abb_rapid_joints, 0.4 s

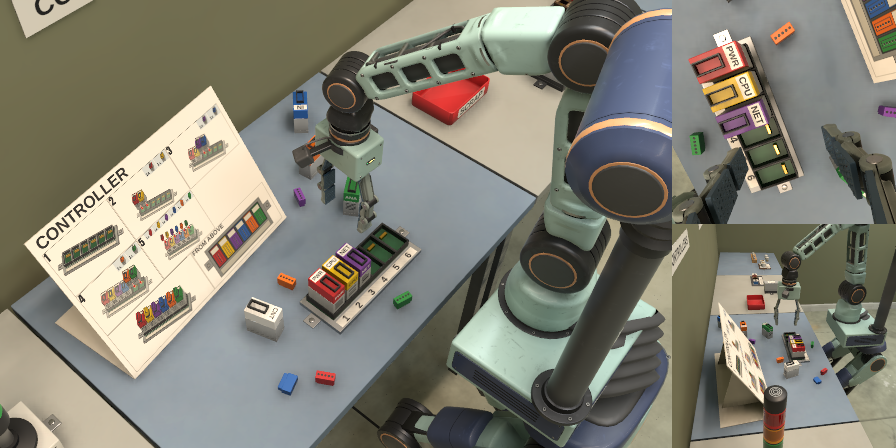R joints -9 3 5 123 0 54 -70, 377 91 154, 1 1 -100, 100 -9 1, 76. Torso joints 239. Base. Camera -149 742 1167, 40 -47 -79, -76 -65 0
MoveAbsJ [-9.4,2.9,5.2,123.0,0.0,53.6,-70.0], vmax, fine, tool0;
g_MoveTo 75.9;
Set_torso [238.8];
Set_base [0.0,0.0,0.0];

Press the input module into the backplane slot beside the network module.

MoveAbsJ [-4.2,12.4,0.4,110.9,-0.1,56.2,-69.1], vmax, fine, tool0;
